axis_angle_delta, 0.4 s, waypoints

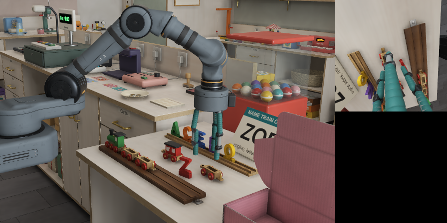R 556 -261 95, 0 1 -100, -90 -44 0, 64. Base. Camera -259 -1178 572, 56 78 -28, 81 -58 1

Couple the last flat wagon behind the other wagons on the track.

position: 2.1 -2.4 -2.6; rotation: -0.37 -0.93 0.03 0.7
